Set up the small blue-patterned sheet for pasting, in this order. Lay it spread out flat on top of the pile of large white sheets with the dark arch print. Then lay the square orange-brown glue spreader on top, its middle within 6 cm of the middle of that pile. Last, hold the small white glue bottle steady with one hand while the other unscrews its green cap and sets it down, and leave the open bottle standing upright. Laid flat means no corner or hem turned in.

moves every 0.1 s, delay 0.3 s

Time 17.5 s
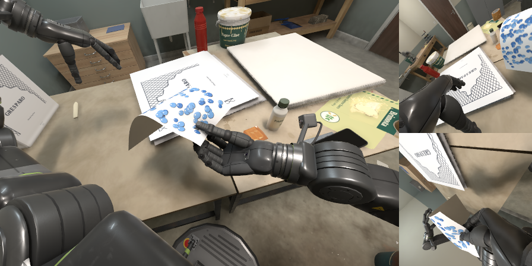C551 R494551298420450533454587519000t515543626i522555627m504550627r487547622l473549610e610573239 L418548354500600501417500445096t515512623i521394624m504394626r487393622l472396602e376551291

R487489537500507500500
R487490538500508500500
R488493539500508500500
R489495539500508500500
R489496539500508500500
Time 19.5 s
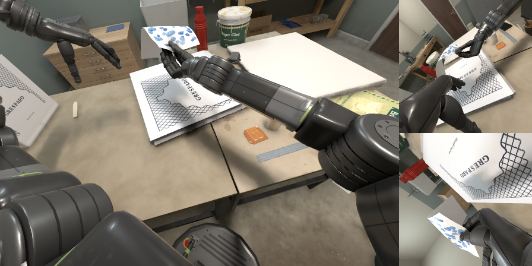C551 R473545377445450567468586539000t515543626i522555626m504550627r487547622l473549610e559551277 L418548354500600501417500445096t515512623i521394624m504394626r487393622l472396602e376552291

R505510493498500498500
R507517491497500497500
R508522489496500497500
R510524487495500496500
R512523485494500495500
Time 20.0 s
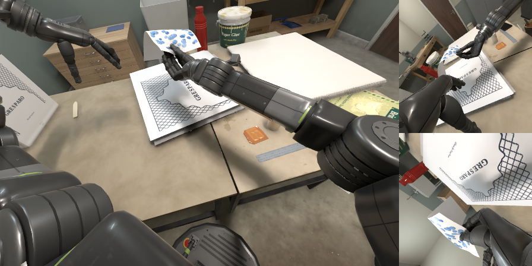C551 R474548377445452568470588537000t515543626i522555626m504550627r487547622l473549610e559552277 L418548354500600501417500445096t515512623i521394624m504394626r487393622l472396602e376552291

R515520481492500493500e520490495
R517516479490500492500e521483495
R519512477488500491500e521478494
R519511476487500490500
R520509476487500489500
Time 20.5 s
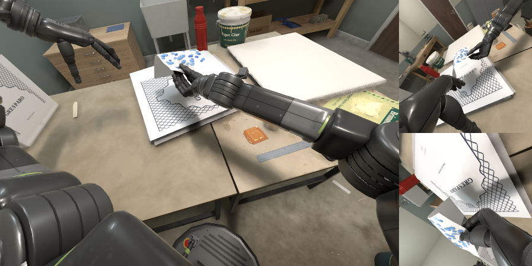C551 R480561369441466573479594527000t515543626i522555626m504550627r487547622l473549610e568554275 L418548354500600501417500445096t515512623i521394624m504394626r487393622l472396602e376552291

R519510477486500489500
R518511478486500489500
R515513482487500489500
R507517494490501492500e494503503
R497522506493502495500e483515509
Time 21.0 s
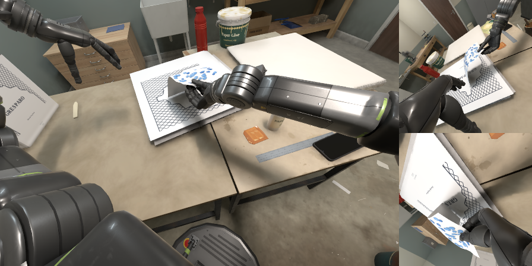C551 R490569358438496578497600503000t515543626i522555626m504550626r487547622l473549610e578542271 L418548354500600501417500445096t515512623i521394624m504394626r487393622l472396602e376552291

R490525513496503497500e477517511
R488523516497503498500
R488522517498504499500
R489521517499505499500e472522508
R489520515500505499500e472523507
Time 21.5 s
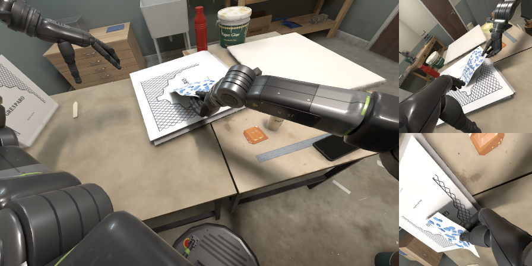C551 R490581359441514579508599489000t515543626i522555626m504550626r487547622l473549610e575544272 L418548354500600501417500445096t515512623i521394624m504394626r487393622l472396602e376552291

R489517514500505500500
R491512512501504500500
R493508508501503500500
R498503504
R500500500500501500500
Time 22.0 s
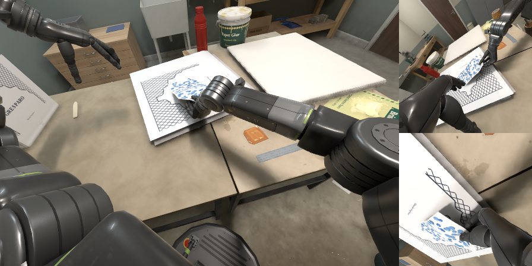C551 R484592368448516584508599486000t515543626i522555626m504550626r487547622l473549610e561553276 L418548354500600501417500445096t515512623i521394624m504394626r487393622l472396602e376552291

hold
hold
hold
hold
hold
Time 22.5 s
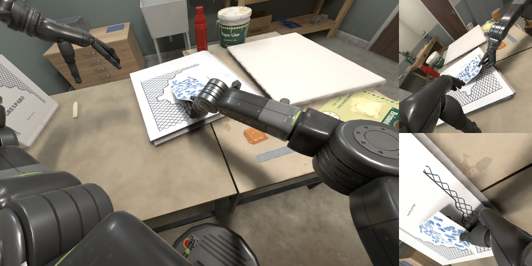C551 R483594370450516585508599486000t515543626i522555626m504550626r487547622l473549610e557554277 L418548354500600501417500445096t515512623i521394624m504394626r487393622l472396602e376552291

R499498498
hold
hold
hold
Rt501512496i499493498m500497498r500502500l499502500
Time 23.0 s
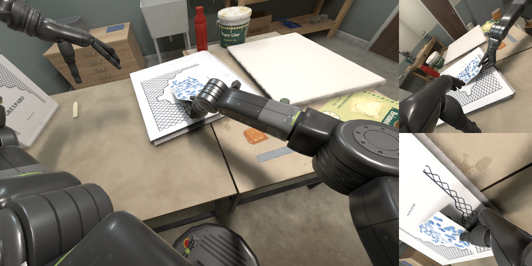C551 R483594370450516585508599486000t515543626i522555626m504550626r487547622l473549610e557554277 L418548354500600501417500445096t515512623i521394624m504394626r487393622l472396602e376552291

Rt500502498i499499499m500504499r500508500l500504500
Rt500492499i499506499m500511499r500513500l498513501
Rt500488499i499509500m500513500r500515500l500513500
Rt500488498i500509499m500510499r500509500
Rt500493500i500505500m500504500r500505500l501506499
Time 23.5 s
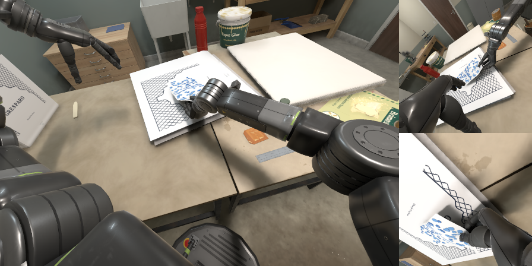C551 R483594370450516585508599486000t515542625i521555626m504552626r487551622l472552609e557554277 L418548354500600501417500445096t515512623i521394624m504394626r487393622l472396602e376552291

Rt500498500i500501500
hold
Ri500499500
hold
hold
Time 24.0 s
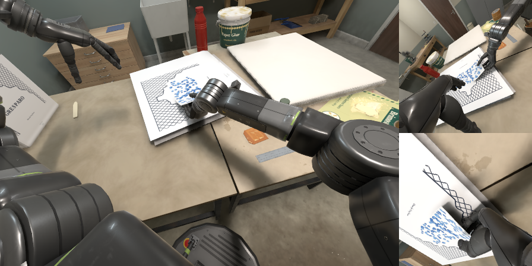C551 R483594370450516585508599486019t515530624i521564626m504563625r487564622l472565609e557554277 L418548354500600501417500445096t515512623i521394624m504394626r487393622l472396602e376552291

hold
R505498492498499499500
R511496482495498497500
R517488474493497495500
R517477472491495495500
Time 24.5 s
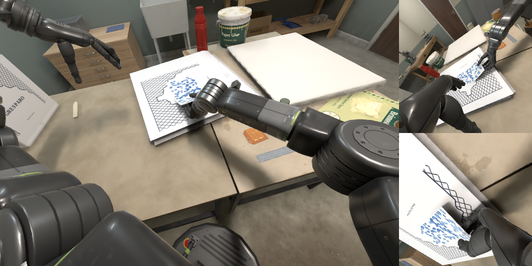C551 R483594370450516585508599486018t515530624i521563626m504563625r487564622l472565609e557554277 L418548354500600501417500445096t515512623i521394624m504394626r487393622l472396602e376552291

R515466476492494495500
R510457483495493496500
R507452488496492497500
R507451490497492498500e502465496
R506457491497493498500e500464495
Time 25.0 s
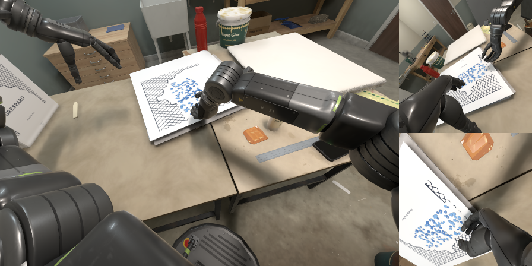C551 R490584358445531578518595475018t515530624i521563626m504563625r487564622l472566609e567546275 L418548354500600501417500445096t515512623i521394624m504394626r487393622l472396602e376552291

R505463492498494498500e498470495
R503474494e497478496
R501486497
R501497499500499500500
R500500499
